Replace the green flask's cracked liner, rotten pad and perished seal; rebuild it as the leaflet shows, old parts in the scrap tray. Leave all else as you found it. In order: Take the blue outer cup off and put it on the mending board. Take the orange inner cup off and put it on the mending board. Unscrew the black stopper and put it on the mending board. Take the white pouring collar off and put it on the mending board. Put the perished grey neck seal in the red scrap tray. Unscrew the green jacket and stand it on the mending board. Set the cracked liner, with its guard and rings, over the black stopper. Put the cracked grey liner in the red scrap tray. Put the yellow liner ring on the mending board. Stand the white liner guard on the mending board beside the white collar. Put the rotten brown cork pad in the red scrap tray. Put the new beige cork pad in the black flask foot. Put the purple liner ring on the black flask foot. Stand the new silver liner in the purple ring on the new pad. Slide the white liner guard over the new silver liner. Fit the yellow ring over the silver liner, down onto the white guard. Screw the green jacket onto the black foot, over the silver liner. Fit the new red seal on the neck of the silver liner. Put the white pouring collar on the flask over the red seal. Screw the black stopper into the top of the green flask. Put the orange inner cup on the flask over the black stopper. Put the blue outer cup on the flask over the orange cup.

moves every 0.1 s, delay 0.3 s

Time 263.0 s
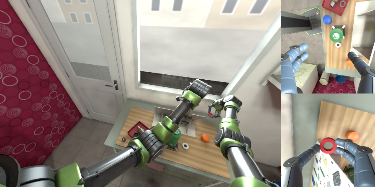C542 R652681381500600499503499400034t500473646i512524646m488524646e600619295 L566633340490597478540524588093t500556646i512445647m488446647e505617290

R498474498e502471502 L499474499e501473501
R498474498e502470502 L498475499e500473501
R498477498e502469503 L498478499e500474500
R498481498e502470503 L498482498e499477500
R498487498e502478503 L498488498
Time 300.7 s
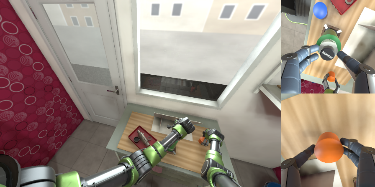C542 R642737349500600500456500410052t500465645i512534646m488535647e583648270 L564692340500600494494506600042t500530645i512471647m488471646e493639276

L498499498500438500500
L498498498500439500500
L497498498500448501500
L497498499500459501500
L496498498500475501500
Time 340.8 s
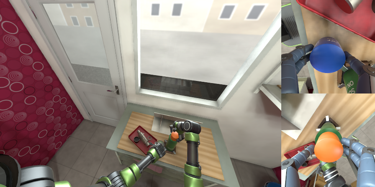C542 R565694341500600500549500413060t500461645i512538646m488539647e555662244 L535744327500600500540500591064t500541646i512460647m488460647e465658260

R499477499 L499484499t500464489i500526494m500527494
R499485499t500500501 L500482499i500527494m500528494
L500483499t500465489i500529493m500530493
L499488499
hold
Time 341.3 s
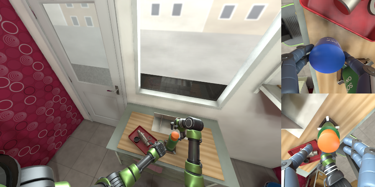C542 R565685341500600500549500413071t500455645i512543646m488544647e556661247 L535741327500600500540500591059t500537644i512461647m488461646e464658259

hold
hold
R501493498500501500500 L500491499
R505487496500502500500 L500482499
R515479492500505500500 L500467499500499500500
R526475486500508500500 L499455499500498500500
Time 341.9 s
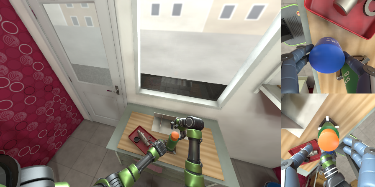C542 R565684341500600500549500413071t500455646i512543646m488544647e556661247 L535737327500600500540500591059t500537644i512461647m488461646e463659258

R538474480500512500500 L499443499500497501500
R547476476500515500500 L499436499500497501500
R553481474500517500500 L500433499500497501500
R555484473500518500500 L501432500499496500500
R556487473500519499500 L504432502499496500500
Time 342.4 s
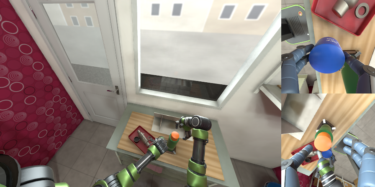C542 R573676337500600500542500409071t500455646i512543646m488544647e557661248 L535723327500600500539500592059t500537644i512461647m488461646e461659256

R557490473500520499500 L509433504499496500500
R556493472499519499500 L517436508500496501500
R555497473499517499500 L525443511500496501500
R548503476499513500500 L535454516499496501500
R539509480500510500500 L544466520499497500500
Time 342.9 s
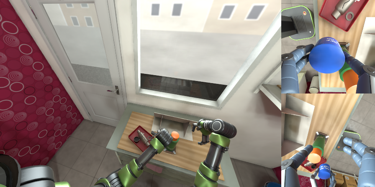C542 R597670326500600501516501401071t500455646i512543646m488544647e561661247 L537694328500600499534500594059t500537644i512461647m488461646e465658259

R526513486500507499500 L550478523500497500500
R514514491500505499500 L550489523500497500500
R505510496 L541501519
L530510513
L516515507
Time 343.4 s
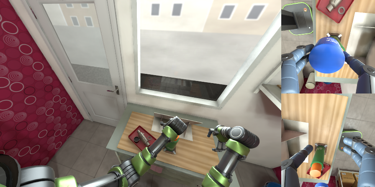C542 R616672317499600500496500400071t500455646i512543646m488544647e565661246 L552676335499600499529502596059t500537644i512461647m488461646e481649270

L507516502
L502511500
hold
L499501499
hold
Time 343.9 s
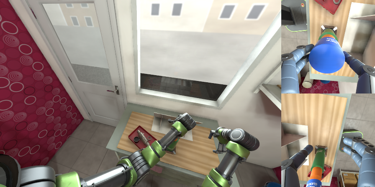C542 R618674316500600500494500400071t500455646i512543646m488544647e564661244 L565679341499600498527502596059t500537644i512461647m488461646e491641276

hold
L498500499
L497502499
L497504499
L498506499
L499506499
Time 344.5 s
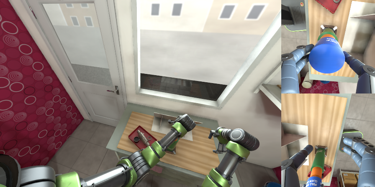C542 R618674316500600500494500400071t500455646i512543646m488544647e564661244 L565681341499600499527502596059t500537644i512461647m488461646e491641276

L499506499t500466490
L499506499
L498506499
L498506499
L498506499
